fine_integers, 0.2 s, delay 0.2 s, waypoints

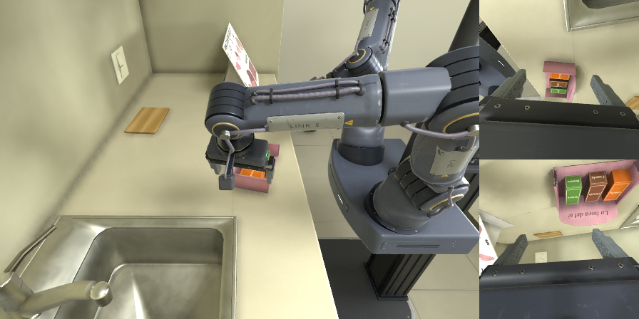R 345 -57 170, 72 -20 -67, 26 97 -1, 110. L 484 198 150, -11 -41 -91, 97 -26 0, 110. Base. Camera 489 679 555, 0 -80 -61, -100 -1 0
34469,-5675,17026,3013,22888,-1426,11000,48396,19799,14984,22488,17242,-4981,10983,0,0,0

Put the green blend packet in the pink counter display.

done
